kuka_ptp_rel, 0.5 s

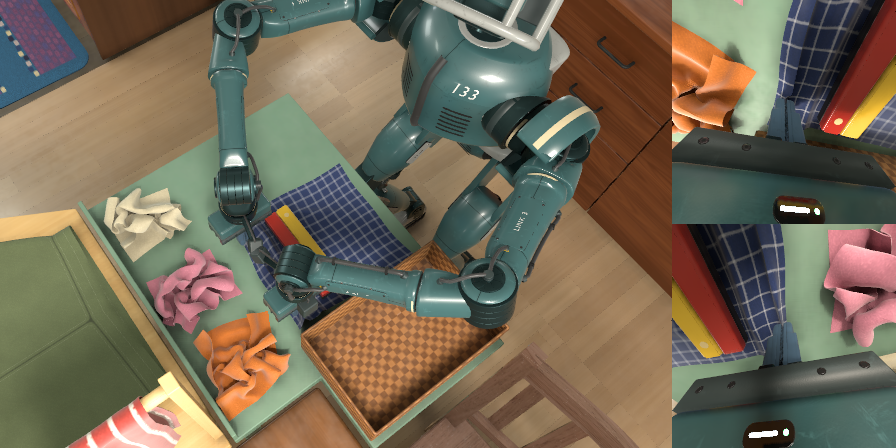R joints 95 16 -104 77 -84 78 -31, 527 -56 21, 3 0 -100, 100 0 3, 2. L joints 98 26 -109 82 99 -76 -36, 529 125 22, 2 0 -100, -100 -1 -2, 2. Torso joints 246. Base. Camera 734 437 1212, -28 -31 -91, -79 61 4

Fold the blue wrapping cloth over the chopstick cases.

R: PTP_REL {A1 3.96, A2 3.38, A3 -0.29, A4 10.81, A5 -4.46, A6 -1.76, A7 8.04}
R: GRIP(0.0)
L: PTP_REL {A1 4.01, A2 4.11, A3 0.03, A4 10.95, A5 -5.08, A6 1.92, A7 7.75}
L: GRIP(0.0)
